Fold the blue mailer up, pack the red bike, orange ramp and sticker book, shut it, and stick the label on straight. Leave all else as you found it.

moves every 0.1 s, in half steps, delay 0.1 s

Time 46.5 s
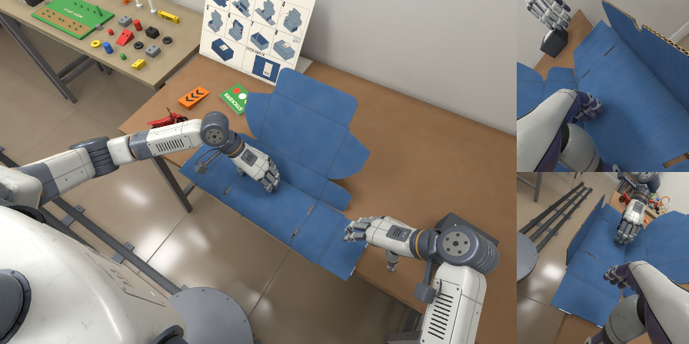C559 R556681297492600497424496565096t515488623i521605624m504607625r487607622l472604602e545650216 L486699356508599511416501554081t514502624i520405625m504406625r487405622l473404606e384659354

R566542589498500500500
R557534601498500500500
R552528606498500500500
R538526605498500500500
R502524593498500500500
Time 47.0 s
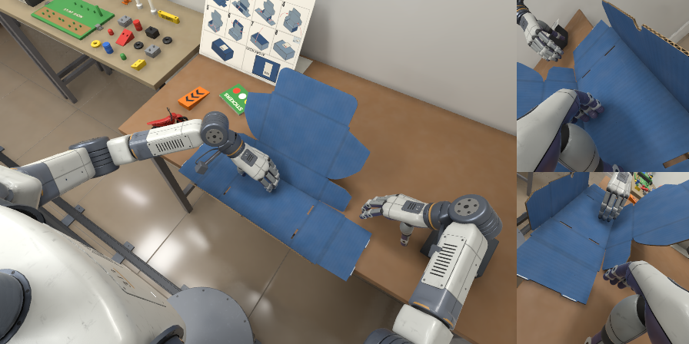C559 R571691317491599495424496565096t515488623i521605624m504607625r487607622l472604602e547648244 L486699356508599510416501554081t514502624i520405625m504406625r487405622l473404606e384659354

R463524574498500500500
R436522539
R429516504
R437512469
R446506451
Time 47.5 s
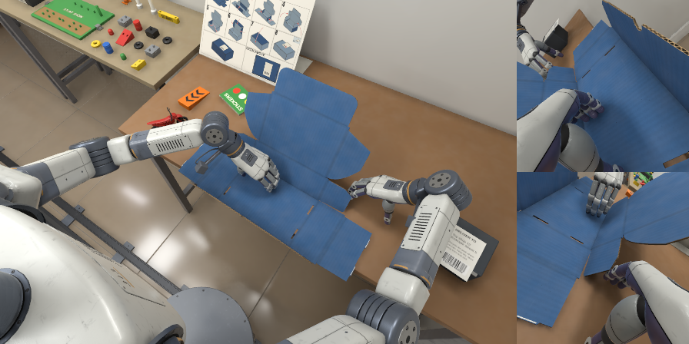C559 R562696331491599494424497565096t515488623i521605624m504607625r487607622l472604602e543649255 L486699356508599510416501554081t514502624i521405625m504406625r487405622l473404606e384659354

R445498442502500498500i501501500
R440490447505500497500
R432486456507502495500
R423486468508506494500
R415488485509512490500i501500500
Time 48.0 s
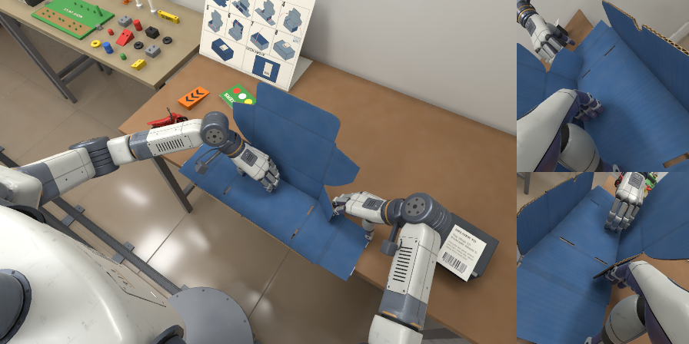C559 R548695318493600497425497566096t515488623i521606624m504607625r487607622l472604602e540658234 L486699356508599510416501554081t514502624i521405625m504406625r487405622l473404606e384659354

R412490499509516488500
R414490515509520486500
R416492528510526484500
R423498542507530485500
R431502550507532489500i499500500m501501500
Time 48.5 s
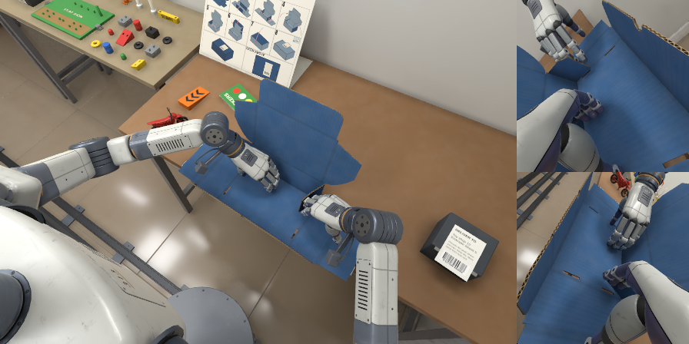C559 R528692318505600505435500576096t515488623i522606624m504606625r487607622l472604602e535663222 L486699356508599510416501554081t514502624i521405625m504406625r487405622l473404606e384659354

R448506558506532493500
R468506550503526497500 L496520501
R497502514500506502500r500502500 L498502500497502505500
R525496473497486505500 L497480493495502505500
R550492442494470507500 L495454478498502502500i501502501
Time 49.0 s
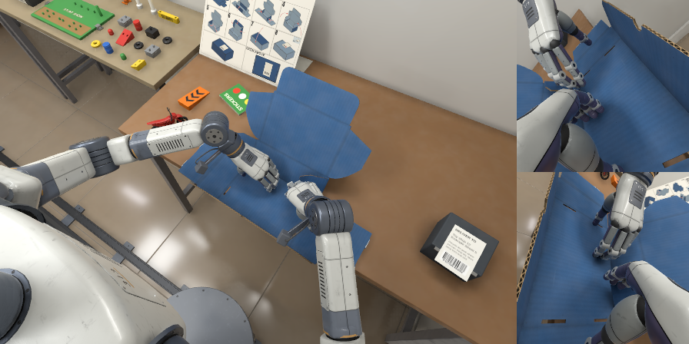C559 R517692328512599506453500588096t515488623i521606624m505607625r488606622l472604602e528669228 L486699356507599510416501554080t514501624i520404625m504406625r487405622l473404606e385658354

R562490428494466509500e540462452 L489438467507502495500t500501500
R569496423493466511500m499500500r500500499 L479458458519502490500t500501500
R557502439494476509500 L477484466519500488500
R532504468 L486500480512500492500
R509502490
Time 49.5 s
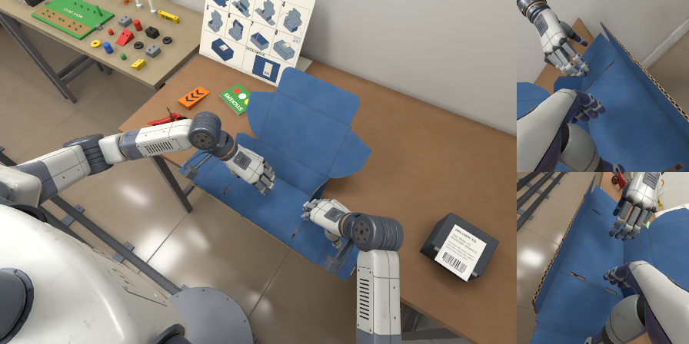C559 R530691313504600504433500574096t515488623i521606624m504607625r488607621l472604602e536661217 L483690349511598517417500555080t515501624i521406626m504406625r487405622l473404606e379658355

Rr500500501
hold
R502500498500498500500 L498500498
R508502492500496500500 L497500495503500497500
R522506474498492502500 L492506488510500494500
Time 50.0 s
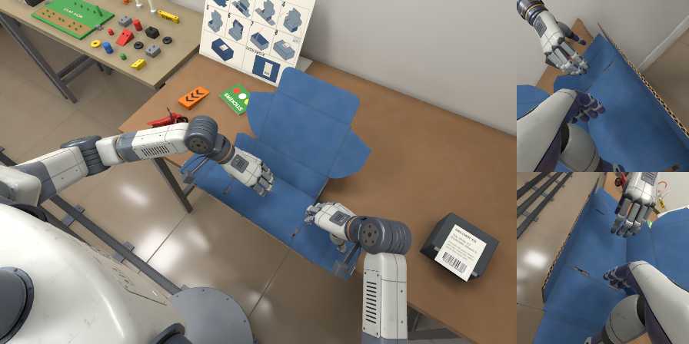C559 R531691311503600503431500573096t515488623i521606624m504607625r488607622l472604602e537660216 L483690348512597519417500555080t515501624i521406626m504406625r487405622l473404606e378658355

R541514446495488503500 L483518476517500489500
R553516420495484505500 L478530468522500486500
R551514401497484503500 L485542476515500489500
R538508396498486502500 L494550490508500494500
R514506394498488502500 L500552500
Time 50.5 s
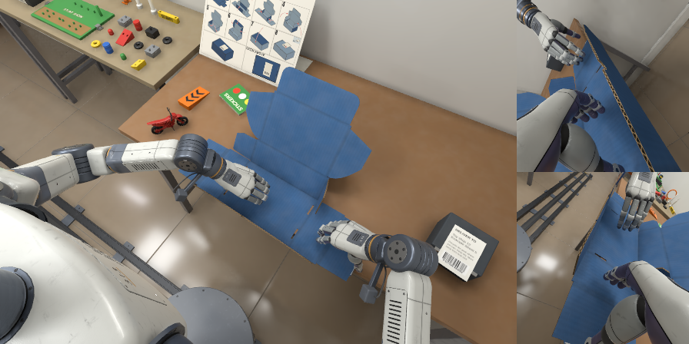C559 R540693297500600501424500565096t515488623i521606624m504607625r488607622l472604602e539655206 L479695344520593530416500555080t515501624i521406626m504406625r487405622l473404606e371662350

R489504397498492502500e482458406 L500544500502500500500
R461506401e469460403 L496534501i501499500
R448508414e461466409 L497534503
R450510433 L499532506501500506500
R463508455 Lt503500500i503498500
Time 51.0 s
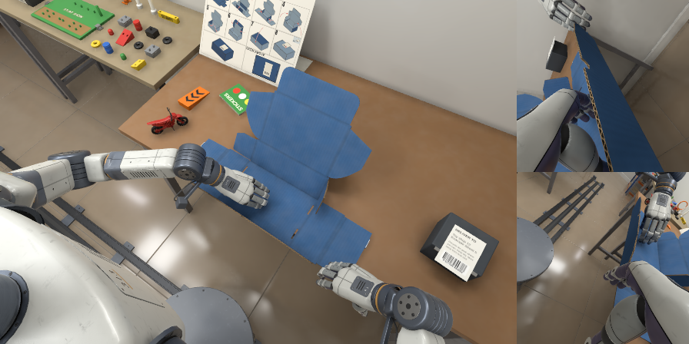C559 R536694272500600500421500561096t515488623i521606624m504607625r488607622l472604602e534645184 L480699343524592531417503555079t513501624i518407625m504406625r487405622l473404606e369663348

R483504478
R495502495 Lt504499501i504498500
Li504497500
Lt505499501i505497500
R501502504
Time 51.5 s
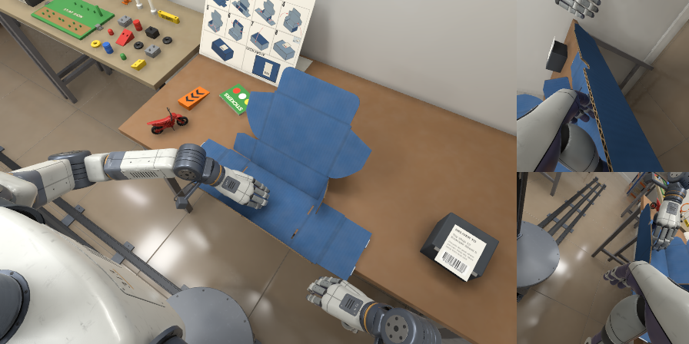C559 R531695266500600500421500561096t515488623i521606624m504607625r488607622l472604602e530642177 L480699343523592532417502555079t513501624i518407625m504406625r487405622l473404606e369663348

R486504517 Lt505499500i506497500
R466506533500498500500 Lt505500500i506497500
R456508551 Lt506500500i506497500
R459510564 Li507497500
R486508573
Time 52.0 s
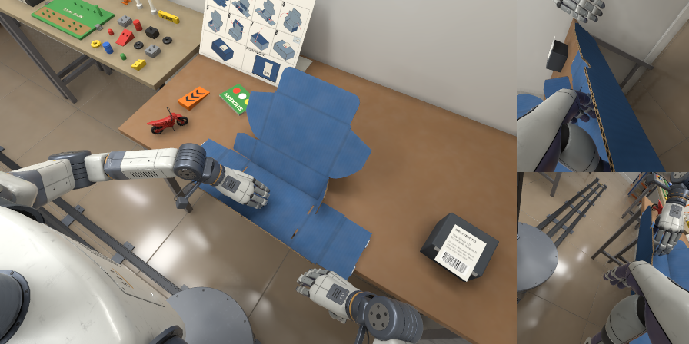C559 R524696272500600500420500560096t515488623i521606624m504607625r488607622l472604602e531645180 L480699343524592532417502555079t514501624i520406625m504406625r487405622l473404606e369663348

R516504575 Li507497500
R536500578
R538500585
R527500588
R514500591
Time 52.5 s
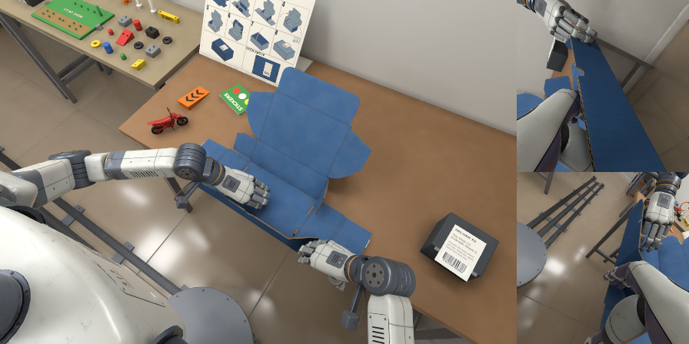C559 R528696290500600500420500560096t515488623i521606624m504607625r488607622l473604602e536654198 L480698344524592532416502555079t515501624i521406625m504406625r487405622l473404606e369663348

R494498591500498500500 Li507496500
R478498587500496500500 Lt505499501
R458498577500494500500
R443498563500490500500
R435498543500488500500m500501500 Li506496500
